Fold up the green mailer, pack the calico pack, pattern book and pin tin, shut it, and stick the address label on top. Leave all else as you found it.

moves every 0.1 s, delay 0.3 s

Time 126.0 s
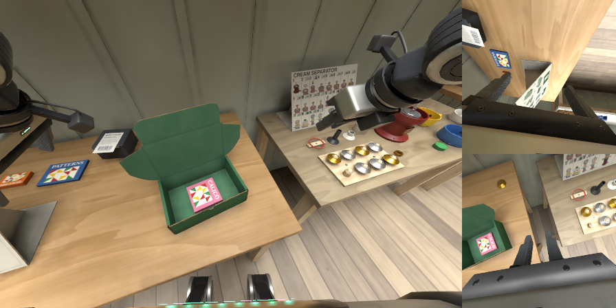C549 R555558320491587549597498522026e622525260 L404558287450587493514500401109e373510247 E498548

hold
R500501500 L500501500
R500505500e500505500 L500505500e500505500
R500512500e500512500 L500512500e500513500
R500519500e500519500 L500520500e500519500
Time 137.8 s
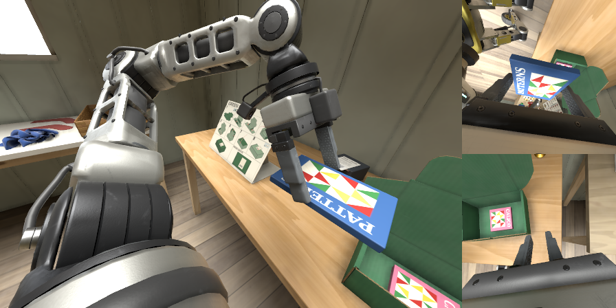C530 R608566227537587534571497430026e594534138 L532540291533587463575500566099e448507336 E555530

hold
hold
E491503
E469509
E436517
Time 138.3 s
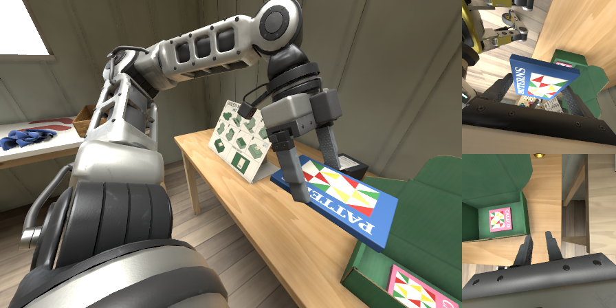C531 R608566227536587534571497430026e593534138 L532540291533587462576500565099e448507336 E555530

E403526
E376534
E361538
E358539
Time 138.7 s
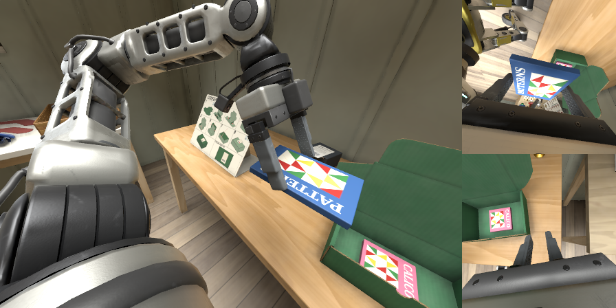C533 R606565245530587539582497443026e606533155 L521539296538587468564500577099e430506327 E546533

E369536
E391530
E425520
hold
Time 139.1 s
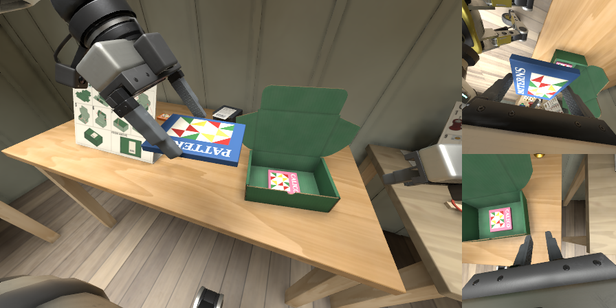C542 R576561303503587550600497498026e626528228 L476534298550587495510500599099e384502273 E512542

hold
hold
hold
hold
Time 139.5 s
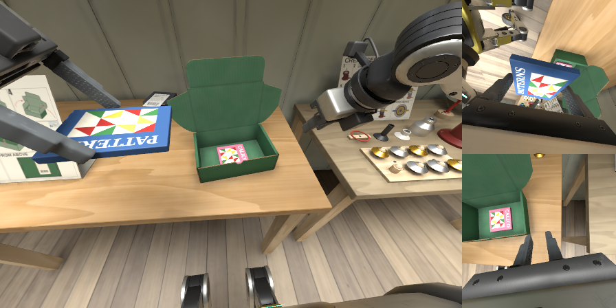C547 R547559324487587548595497530026e619526270 L454532288549587511478500598099e375500235 E494547

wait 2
L514515517
L528531534
L533538541
L532537541
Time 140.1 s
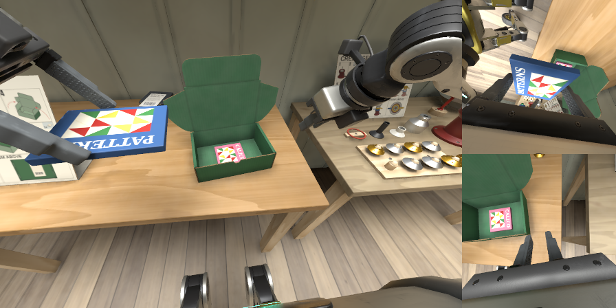C547 R546559325487587548595497531026e618526271 L455533289549587512477500597099e375500234 E493547

L531536540e529493546
L531534538
L528530533
L523527529
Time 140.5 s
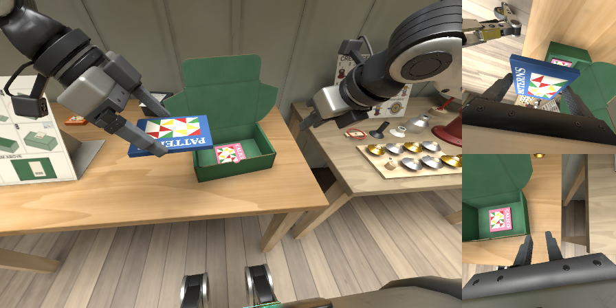C547 R546559325487587548595497531026e618526271 L468549306548587511478501597099e384494253 E493547

L521525528501499499500
L522524528
L522524527
L522524527
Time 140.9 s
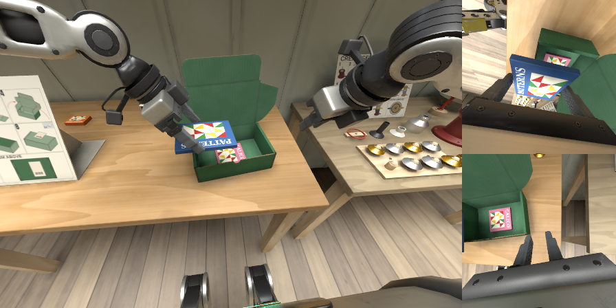C547 R546559325487587548595497531026e618526271 L480562320548587511477501597099e397495270 E493547

L522524527
L521522526e527515520
L513513516
L504504505
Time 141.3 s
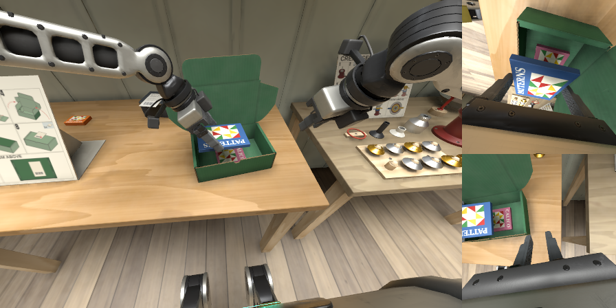C547 R546559325487587548595497531026e618526271 L489573332549587511477501597099e407501282 E493547

hold
hold
L500511501
L499524501
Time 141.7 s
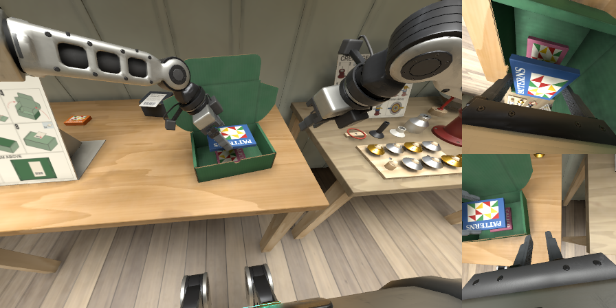C547 R546559325487587548595497531026e618526271 L494578337549587512477500597099e415506287 E493547

L499531501
L500531500
L500528499
L500523500
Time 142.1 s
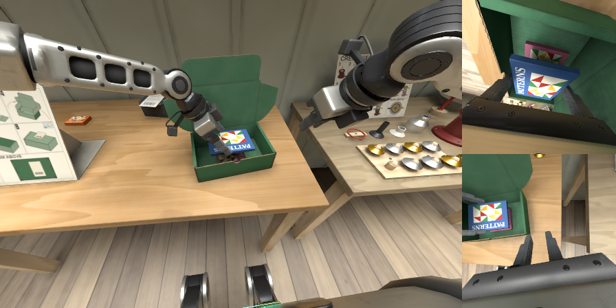C547 R546559325487587548595497531026e618526271 L494585337549587512477500597099e415509288 E493547

L500517500
L500512500500500500510
L500507500500500500507
hold
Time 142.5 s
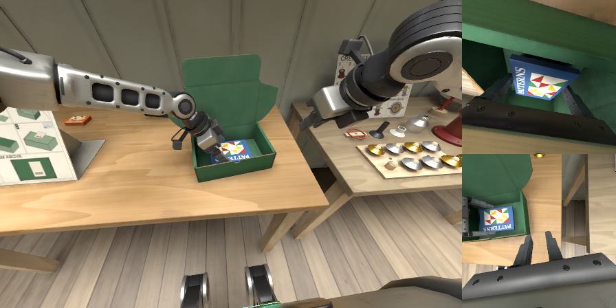C547 R546559325487587548595497531026e618526271 L494596337549586512477500597099e416516291 E493547

hold
hold
hold
R484483496 L500487500
R468465493 L500472500e498480495
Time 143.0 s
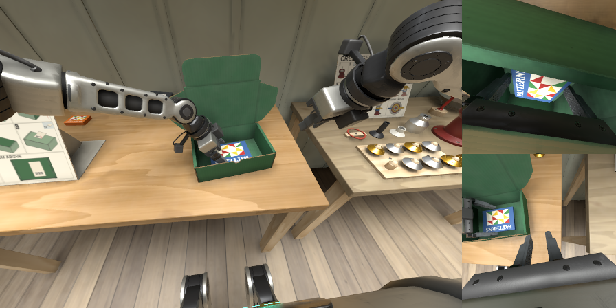C547 R546559325487587548595497531026e618526271 L494599337549586512477500597106e417518291 E493547

R461458492 L498459499
R461460491 L496454495
R461460491 L485461482
R464462492 L472473467
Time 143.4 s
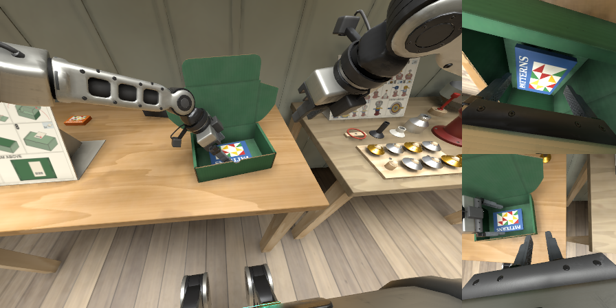C547 R537549323487587548595497531026e614523278 L494591337549587512477500597106e416514290 E493547

R478477494 L464483459
R493492498 L462488456e461484463
L463491454
L462491454
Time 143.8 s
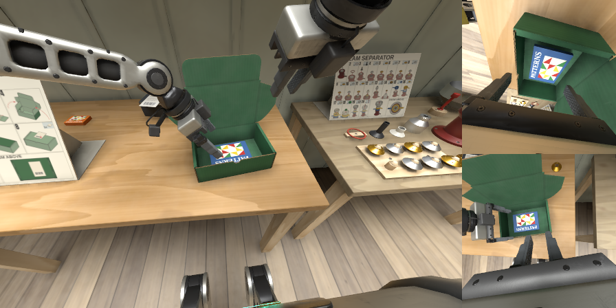C547 R522532319487587548595497531026e598511292 L485576327549586512477500597106e407503282 E493547

L461491454
L461491454e459516445
L462491453e459536441
L464492457e464549441
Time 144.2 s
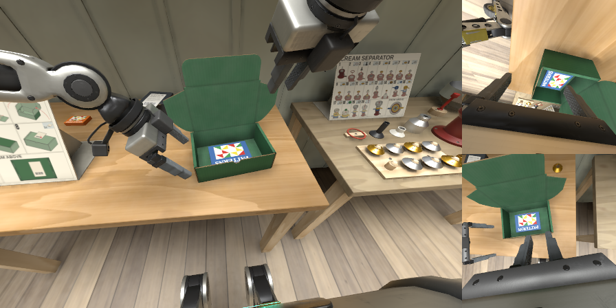C547 R521532319487587548595498531026e596510293 L468571308549586512476499597106e389498264 E493547

L477496474e481534463
R500500500e501496498 L492499491e495512489
hold
hold
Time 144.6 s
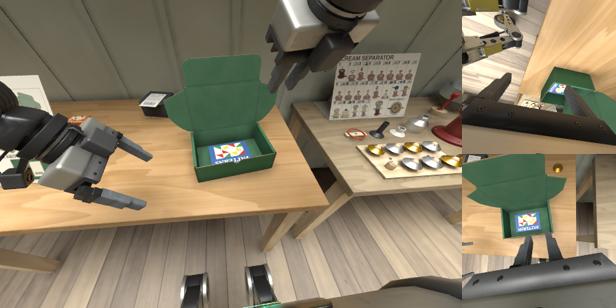C547 R521532319487587548595497531026e596510293 L453567289549586513476499597106e372512238 E493547

hold
B500500504
B500500510
B500500518
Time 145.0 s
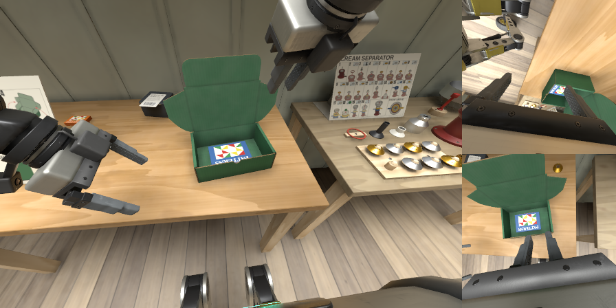C547 R521532319487587548595497531026e596509293 L452567288549586512477500597106e371515235 E493547

B500500526
B500500534
R499500500 L499500499 B500500540
B500500547
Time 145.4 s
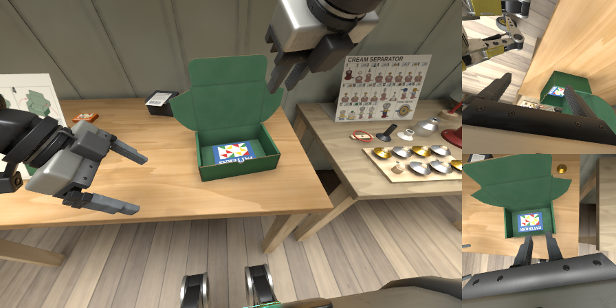C547 R521532319487587548595498531026e597509292 L452567288549587512477500597106e371515237 E493547

B500500553
B500500558
B500500563
B500500569
